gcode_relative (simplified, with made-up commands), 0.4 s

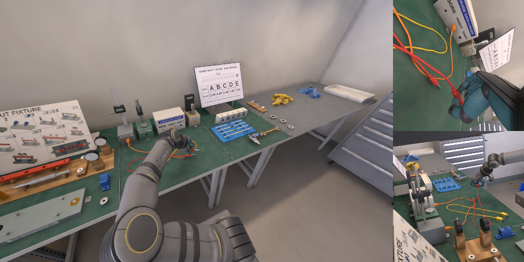R 455 -54 83, -22 -36 -91, 85 -53 0, 4, tips 15 27 90, 15 49 92, 5 37 55. Base. Camera 18 123 595, 71 -33 -63, -42 -91 0

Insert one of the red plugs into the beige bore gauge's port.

G91 G1 X0.4 Y0.4 Z-0.1 A0.0 B0.0 C0.0 S0.0
